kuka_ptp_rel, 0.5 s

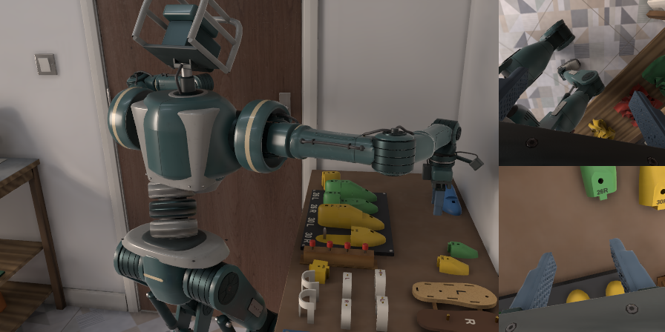R joints 72 99 -78 93 -87 84 -111, 317 -587 118, 0 1 -100, -96 -27 0, 59. L joints 96 41 -78 142 105 -96 147, 250 120 202, 0 -1 -100, 70 -71 1, 110. Torso joints 347. Base. Camera -965 -794 716, 79 49 -36, 51 -86 -4

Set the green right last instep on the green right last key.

R: PTP_REL {A1 -3.17, A2 -1.67, A3 -2.72, A4 -14.76, A5 3.19, A6 -4.84, A7 -13.06}
